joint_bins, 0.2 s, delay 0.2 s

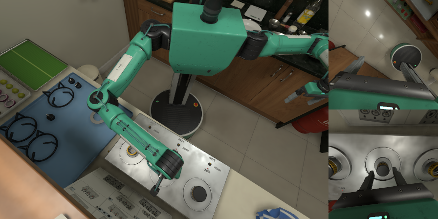R joints 77 28 -73 85 77 -100 70, 659 -140 123, -1 -1 -100, -28 -96 1, 54. L joints 103 105 -81 130 -79 108 -154, 312 505 245, 0 0 -100, 0 -100 0, 110. Torso joints 611. Base. Camera 726 -186 833, -46 4 -89, -6 100 7

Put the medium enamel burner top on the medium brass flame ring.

127 148 131 151 134 125 132 149 128 128 128 128 128 128 128 255 127 128 128 128
